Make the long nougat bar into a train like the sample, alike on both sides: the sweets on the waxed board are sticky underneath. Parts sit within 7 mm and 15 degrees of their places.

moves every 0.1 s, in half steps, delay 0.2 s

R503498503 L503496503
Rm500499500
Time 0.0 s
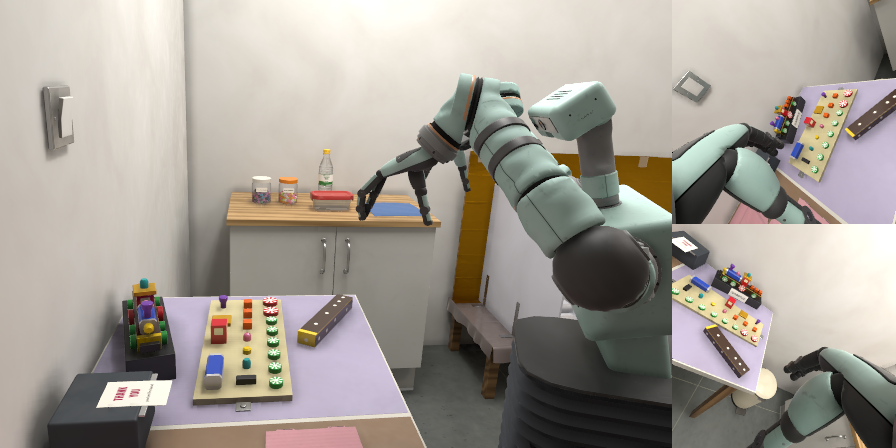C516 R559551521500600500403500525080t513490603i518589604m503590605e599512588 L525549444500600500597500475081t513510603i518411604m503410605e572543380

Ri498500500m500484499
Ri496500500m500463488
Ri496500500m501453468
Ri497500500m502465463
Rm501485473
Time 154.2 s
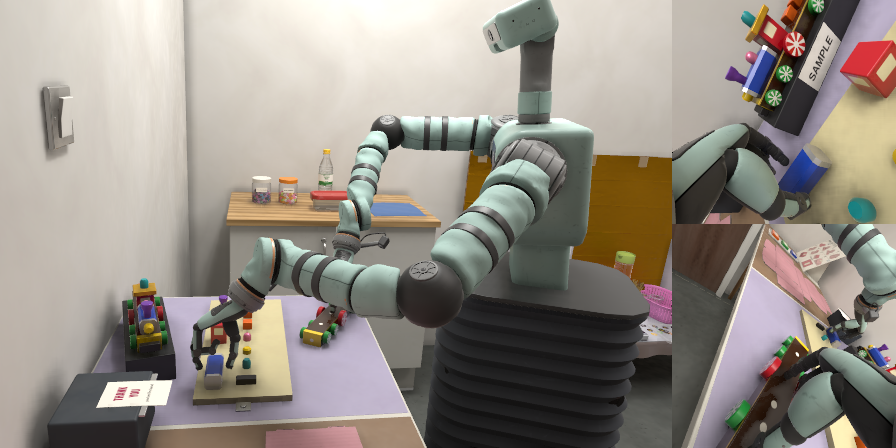C516 R507619516500600500462500407057t513489603i513582605m506536562e535531593 L453619446503598480599500515023t513486604i513436606m506464562e535568414

hold
Ri500492502
hold
hold
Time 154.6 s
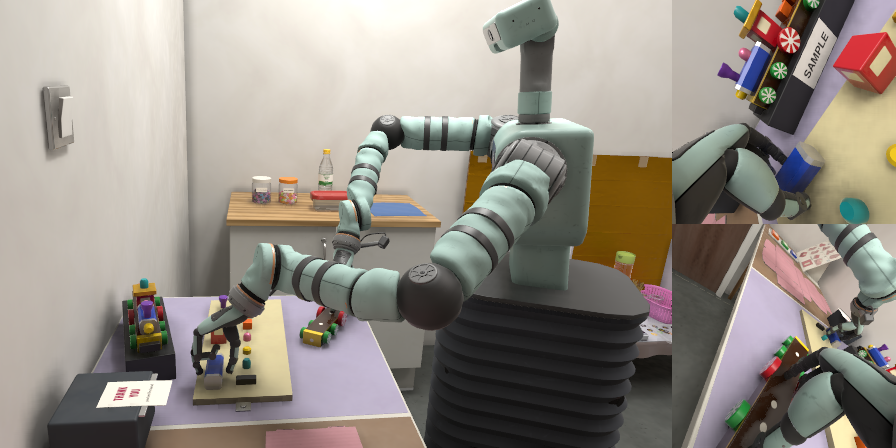C516 R507619516500600500462500407057t513489603i513582605m506536562e535531593 L453620446503598480599500515023t513486604i513436606m506464562e535569414

hold
hold
Ri500493501
hold
Ri500494501
hold
hold
hold
Ri500494501
hold
hold
Ri500495501
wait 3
Lt500497500i500504500
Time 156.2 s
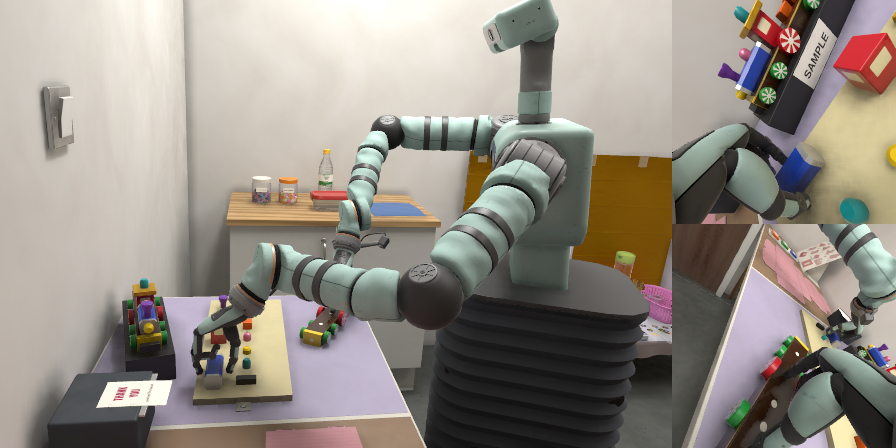C516 R507619516500600500462500407057t513489603i513582606m506536562e535531593 L453620446503598480599500515023t513486604i513436606m506464562e535569414

L500498500t500494500i500506500
Lt500495500i500506500
Lt500496500i500506500
Lt500496500i500506500
Lt500501500i500502500
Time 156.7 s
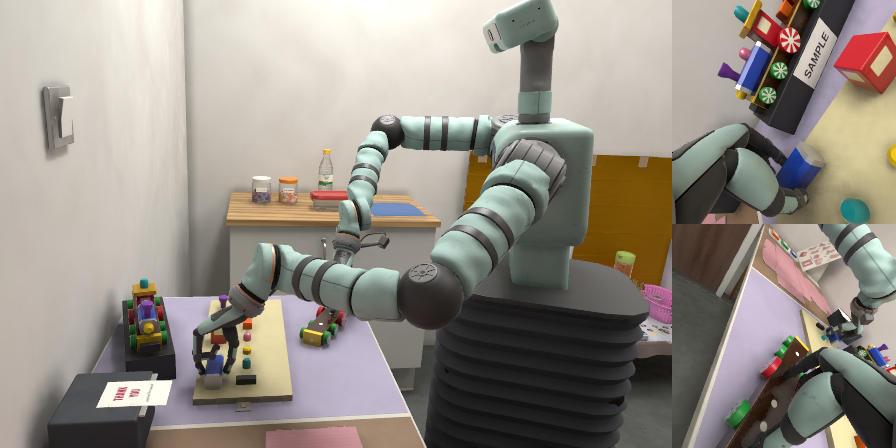C516 R507619516500600500462500407057t513489603i513582606m506536562e535531593 L453620446503598480599500515015t513481604i513442606m506464562e535569414

Ri499495500 Lt500497499i501506498m500500499
Lt500494499i501508498m500500497
hold
Lt500493499i501508498m500500497
Ri500494501 Lm500500497
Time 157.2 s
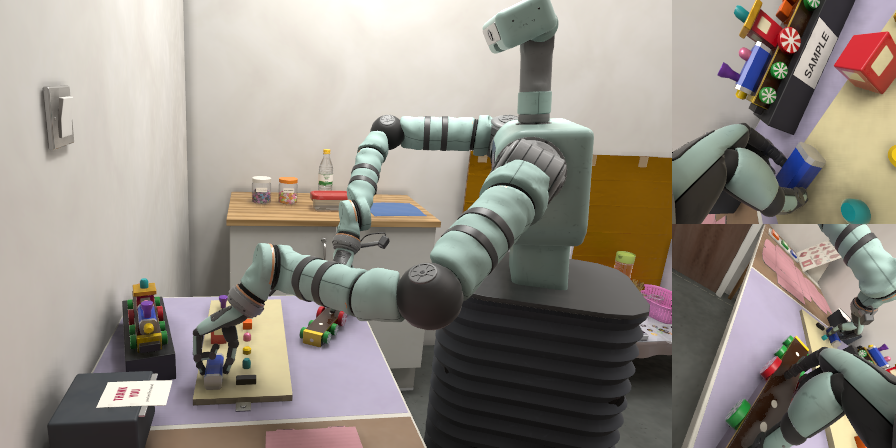C516 R507619516500600500462500407058t513489603i513582605m506536562e535531593 L453620446503598480599500515014t513480604i513443606m506464560e535569414

Ri500493502
Ri500492502 Lm500500497
hold
Ri500492501
Lm500499498
hold
L499496502
L494496501
L493494499
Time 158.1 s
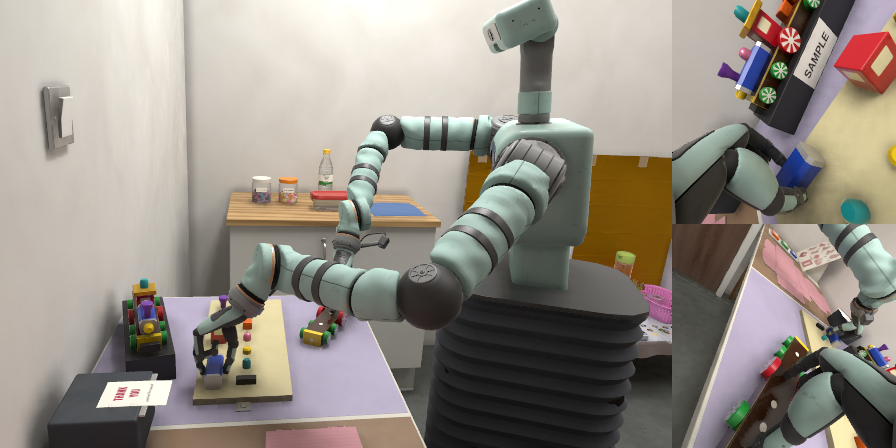C516 R507619516500600500462500407057t513489603i513582605m506536562e535531593 L453620446503598480599500515014t513480604i513443605m506462554e535569414

L493492499
L497486500
L503478505500502500500
L524472525500510500500
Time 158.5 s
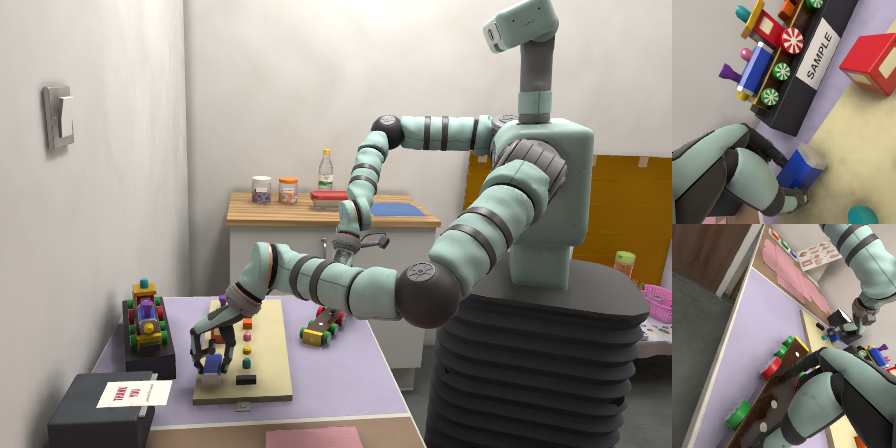C516 R507619516500600500462500407057t513489603i513582605m506536562e535531593 L451620445503598480599500515015t512481605i513445605m506462554e534568415

L547472547500516500500
L563478562500520500500
L571484571500522500500
L574490577500522500500
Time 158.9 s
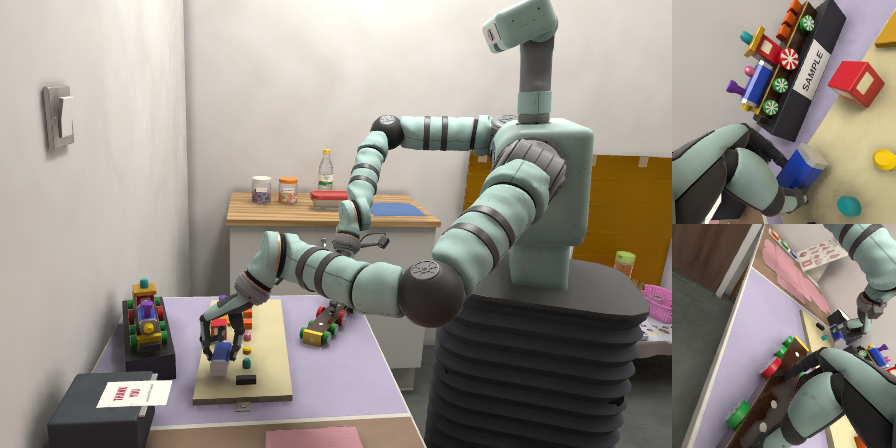C516 R507619516500600500462500407057t513489603i513582605m506536562e535531593 L458614452501598479600500506015t512481605i513445605m506462554e536567412

L576492578498522499500e505510504
L576490578500522497500t502492498i501505499
L574490577501522498500
L574492577501522498500
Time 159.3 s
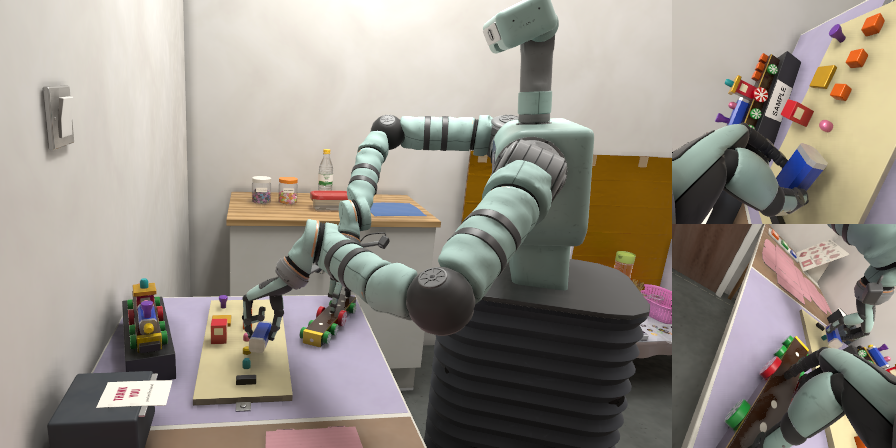C516 R507619516500600500462500407057t513489603i513582605m506536562e535531593 L474612468497598479599500490015t512481605i513445605m506462554e538570412

L574490577500522500500
L574492577500522500500
L569498570501520498500
L546510545500516497500
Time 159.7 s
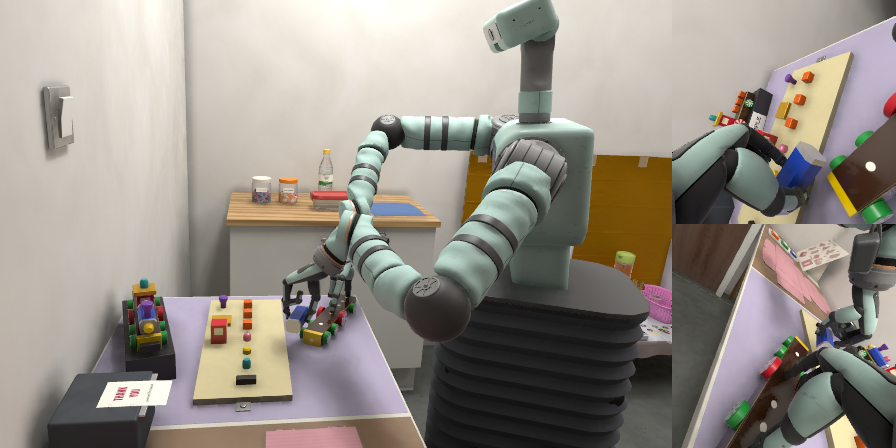C516 R507619516500600500462500407057t513489603i513582605m506536562e535531593 L490611485494598480596501473014t514480604i513444605m506462554e538576418

L519518518500510497500
L505512504500504500500
Lt499493499i500507499
hold
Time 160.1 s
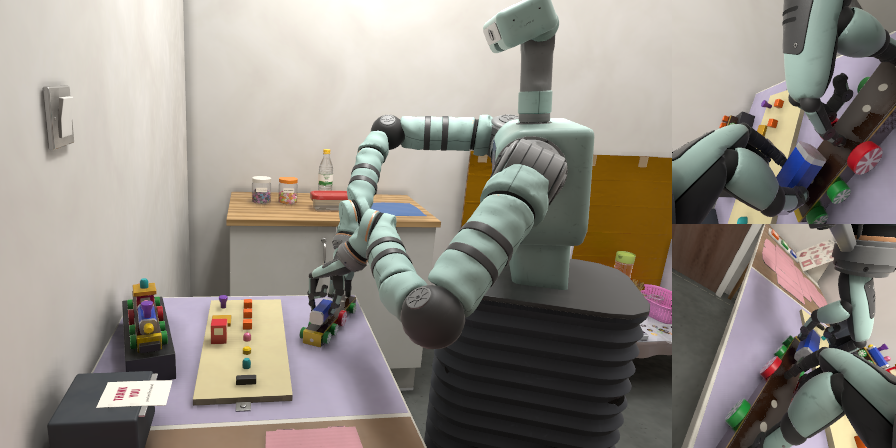C516 R507619516500600500462500407057t513489603i513582605m506536562e535531593 L498614493492598480593500463014t514480604i513444605m506462554e539580421

hold
hold
hold
hold
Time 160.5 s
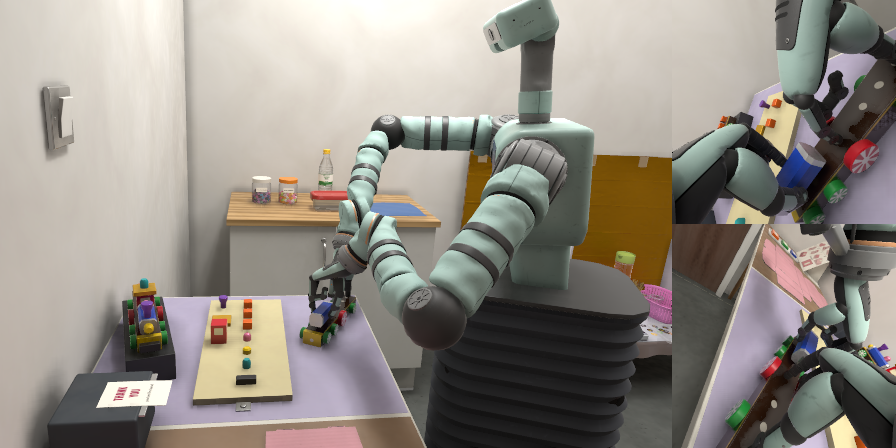C516 R507619516500600500462500407057t513489603i513582605m506536562e535531593 L498614493492598480593500463014t513480604i512443606m506462554e539580421

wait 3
Ri499492501 L500502503
L500506503
L499510502
Ri499492502 L500510500
L502508501
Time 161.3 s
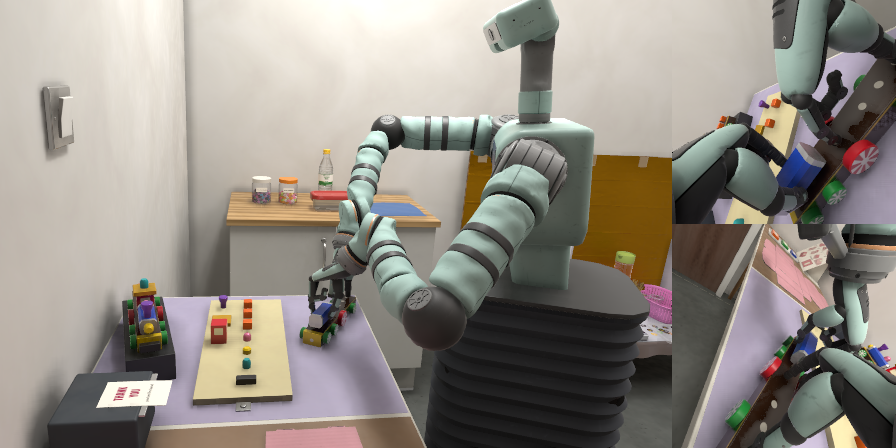C516 R507619516500600500462500407057t513489603i513582605m506536562e535531593 L497615493492598480593500464014t513480604i512443606m506462554e539580421

L502504501
Ri500492501 L502502501
hold
hold
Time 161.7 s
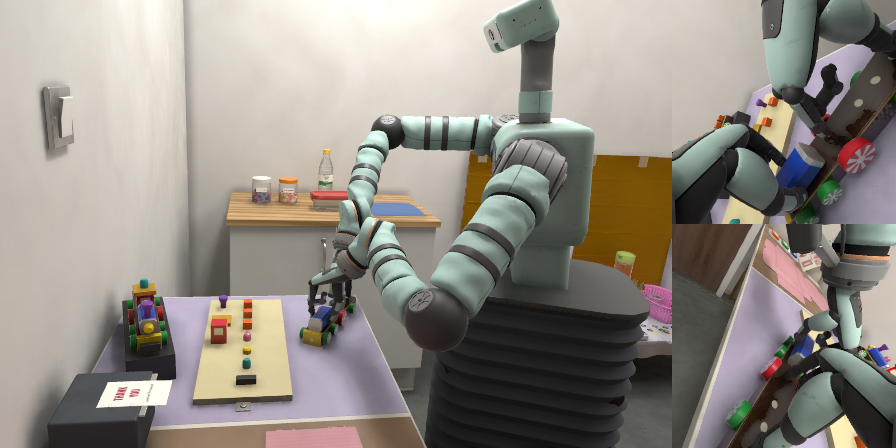C516 R508619516500600500462500407057t513489603i512582606m506536562e535531593 L497617493492598480593500464014t512480604i512443606m506462554e539581421

Ri500493501
hold
hold
Ri500492501
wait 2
Lt501497499i501504499
L500498500t499500500i500501500
L500496500t500501500i500499500
L502496501t500501500i500498500
Ri500492502 Lt500502500i500498500
L502496501t500503500i500497500
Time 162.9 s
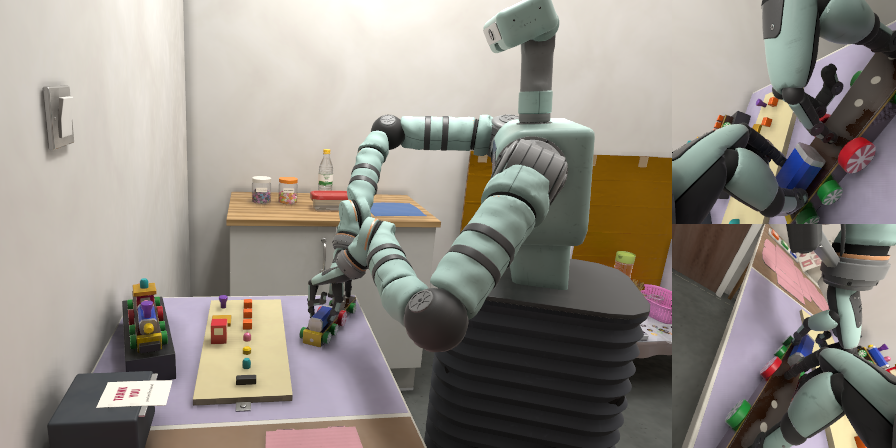C516 R507619516500600500462500407057t513489603i513582605m506536562e535531593 L497616493492598480593500464017t512482604i512442606m506462554e539581421

L503486503t500508500i500491499m500501503e490494500
L503474505i500491499m500500505
L502460507497498500500t500504500i500494500m500500505
L499450504494494501500t501501500m499500505
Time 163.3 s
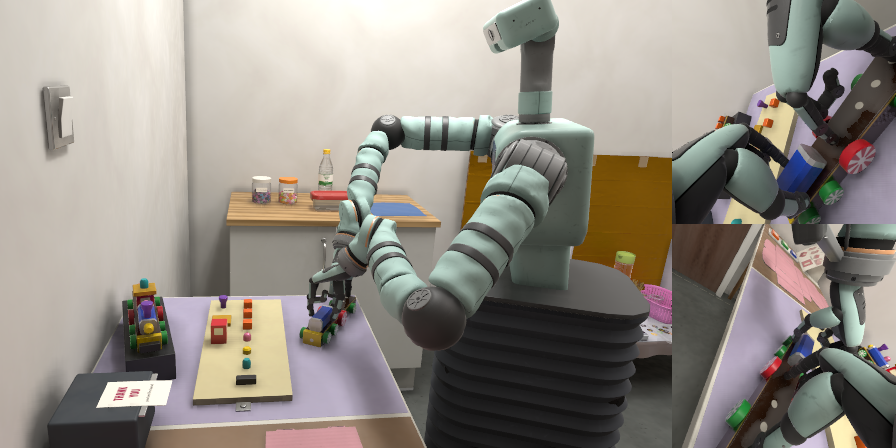C516 R507619516500600500462500407057t513489603i513582606m506536562e535531593 L498614494492598480593500463026t512488604i512434605m506463557e538580421

Ri500493501 L482464475485486503500
Ri500494501 L463488441476480504500
L452500424473478504500m500500501
Ri500494501 L449504417473478504500
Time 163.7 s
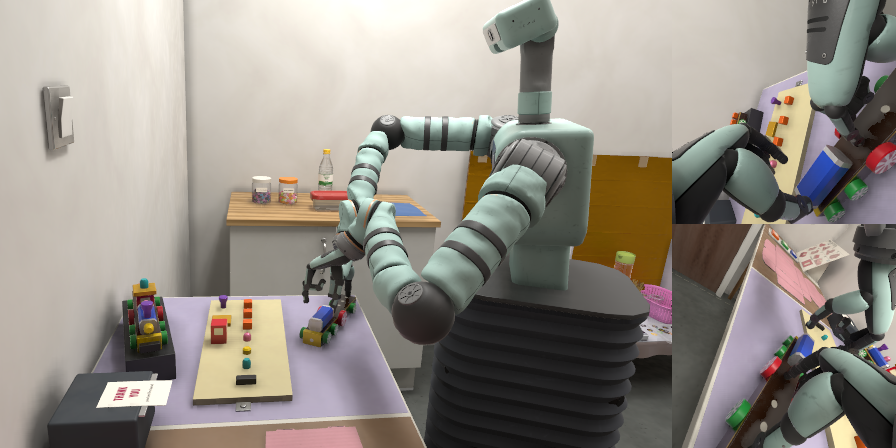C516 R507619516500600500462500407057t513489603i513582606m506536562e535531593 L494607488493595469596498473029t513489604i512432606m505463561e535579423

L448504415474478507500e497476479
L448504415474478507500e496476483
Ri500495501 L448504418472478505500e495480488
L448504418473478504500
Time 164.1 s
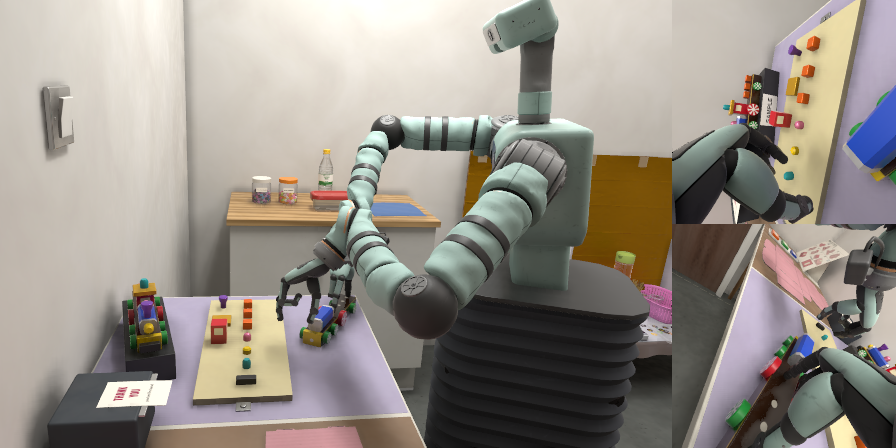C516 R507619516500600500462500407057t513489603i513582606m506536562e535531593 L482608468497587451599498490029t513489604i512432606m505463562e535574418

L448506415474478507500
L450506420474478507500
L458504434479482503500
Ri500496500 L471502453485488503500
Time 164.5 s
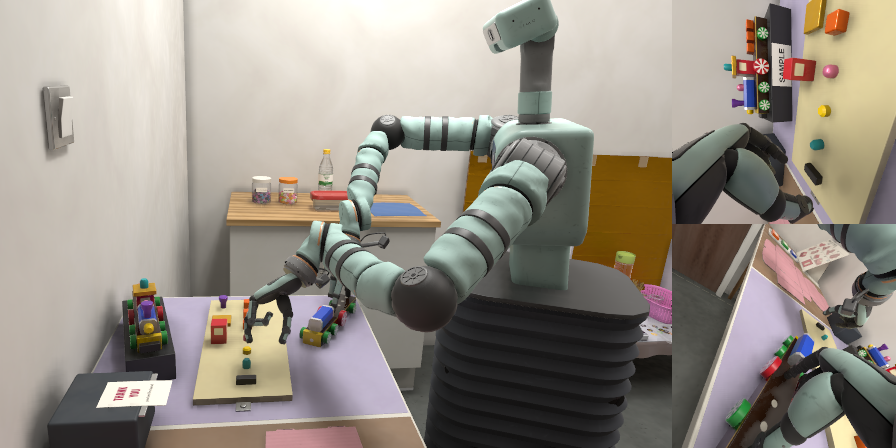C516 R507619516500600500462500407058t513489603i513582606m506536562e535531593 L471609449504575434600501507028t513489604i512432606m505463562e533571417

L486500476
hold
Ri500495501
hold
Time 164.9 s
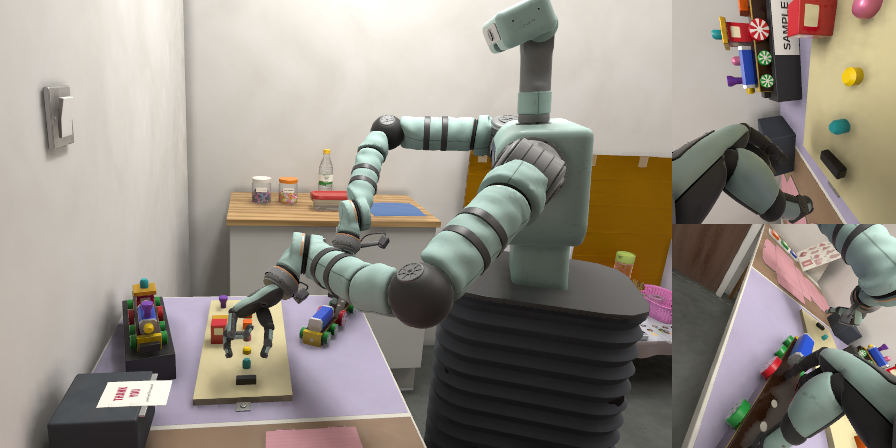C516 R507619516500600500462500407058t513489603i513583605m506536562e535531593 L467610443507571430599503512028t513489604i512432606m505463562e532570417

Ri500493502
hold
Ri500492501
Ri500492501
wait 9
L500508503
L500520503e495502506
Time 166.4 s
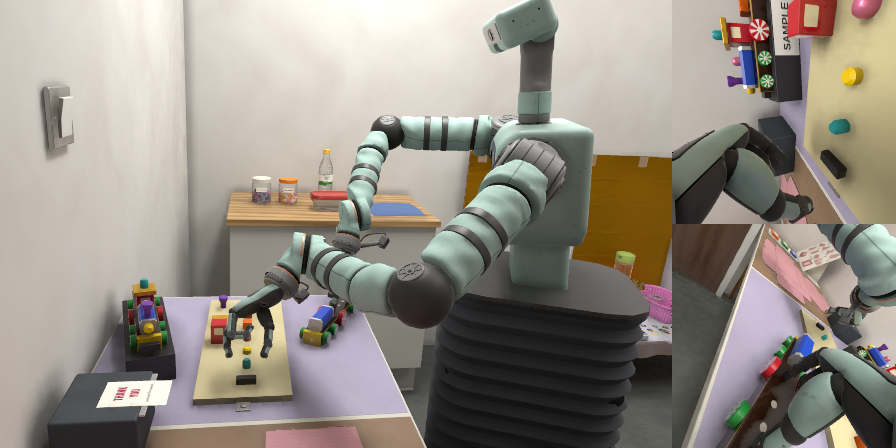C516 R507619516500600500462500407057t513489603i513582605m506536562e535531593 L467610443506571430599503512028t513489604i512432606m505463562e532570417

L500532503e495506509
L501540506e497512513
L499536504499500502500e498512512
L500526503e498508509
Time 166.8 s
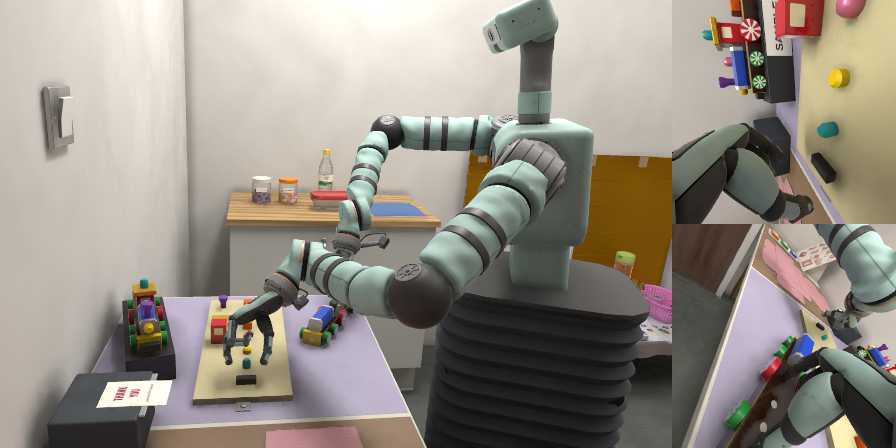C516 R507619516500600500462500407057t513489603i513582605m506536562e535531593 L467616443507571430599503512028t513489604i512432606m505463562e532571419

L502516501500500500500
L502508501
hold
hold
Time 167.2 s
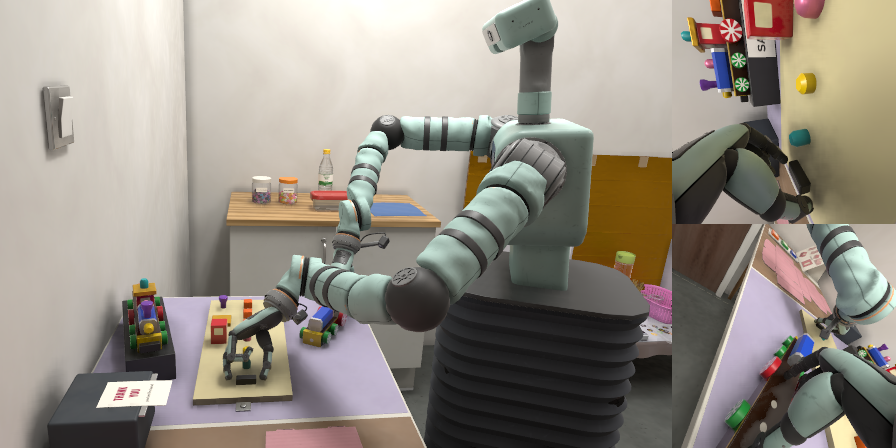C516 R507619516500600500462500407057t513489603i513582605m506536562e535531593 L467622443506570429599503512028t513489604i512432606m505463562e532573420

L502498501
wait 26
Lt500499500i501501500
Lt500495500i501505500
L499498502
Lt500495500i500505500
L502498501t500496500i500506500
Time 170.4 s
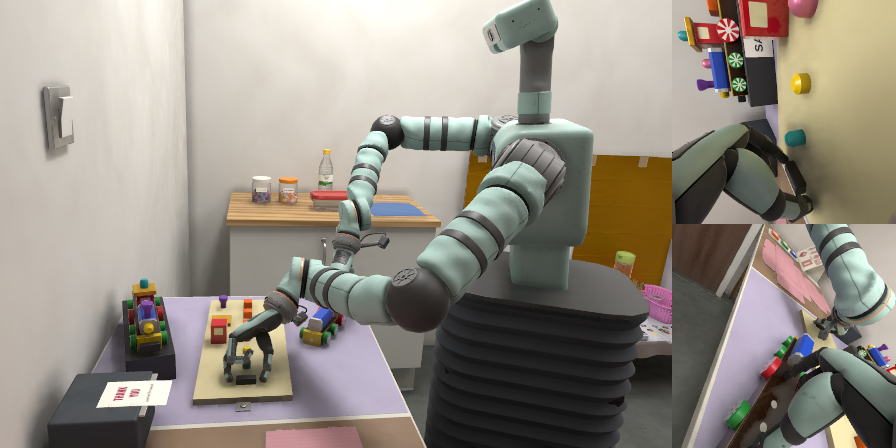C516 R507619516500600500462500407057t513489603i513582605m506536562e535531593 L467622443506571429599503512025t513486604i513435606m505463562e532573420

Lt500496500i500506500
Lt500501500i500507500
Lt500497500i500505499
Lt500493499i500508498m500500498
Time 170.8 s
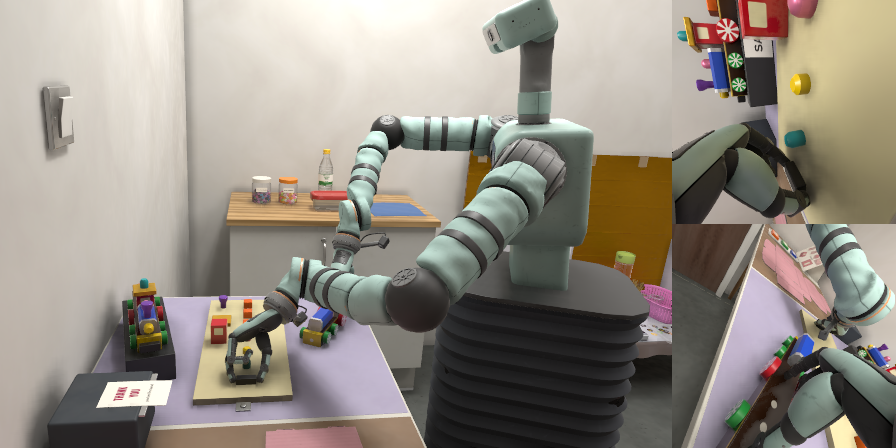C516 R507619516500600500462500407057t513489603i513582605m506536562e535531593 L467622444506571429599503512019t513484605i513440606m505463562e532573420

Lt501491498m500500497
Lt501490498i501508498
Lm500500497
Lt500492499
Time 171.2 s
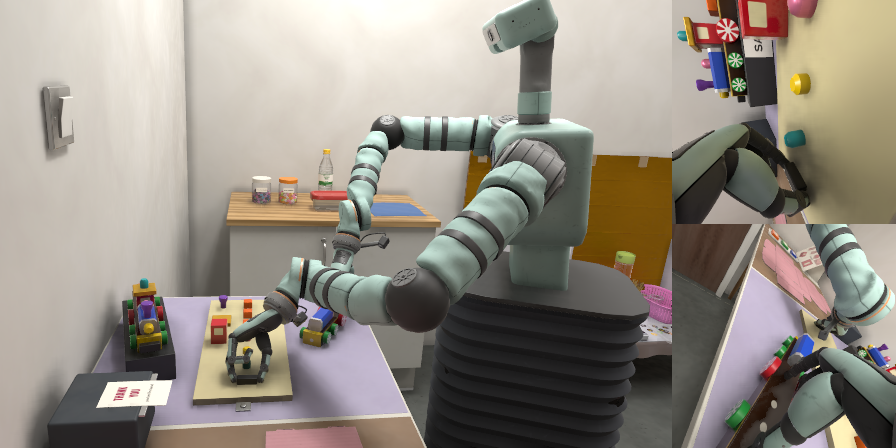C516 R507619516500600500462500407057t513489603i513582605m506536562e535531593 L467622443506571429599503512018t513483604i513441606m505463559e532573420

Lm500500497
hold
hold
Lm500499498
L499496502
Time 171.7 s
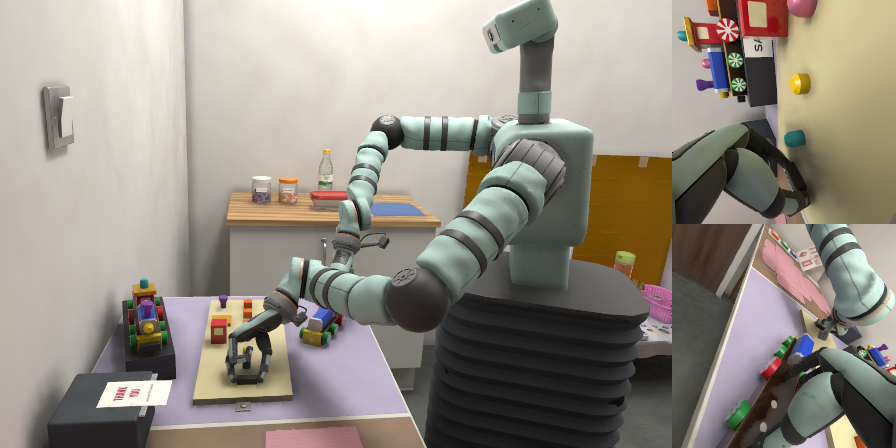C516 R507619516500600500462500407057t513489603i513582605m506536562e535531593 L467622443506571429599503512019t513483605i513441605m505463555e532573420

L496496502
L494494501
L494494501
L496490499503500500500
L500482500506502499500
